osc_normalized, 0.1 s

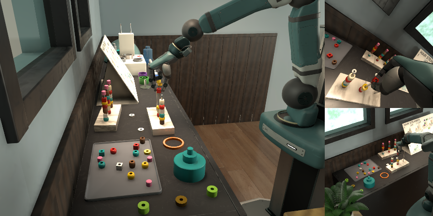R 531 -189 147, 3 5 -100, 88 -48 0, 4, tips 15 33 124, 16 59 125, 7 45 63. Base. Camera 802 690 454, -28 -88 -39, -95 31 0

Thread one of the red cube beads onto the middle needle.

[0.001, 0.004, -0.022, -0.050, 0.031, 0.087, 1.00, 0.000, 0.000, 0.000, 0.000, 0.000, 0.000, 0.000, 0.000, 0.000, 0.000, 0.000, 0.000]
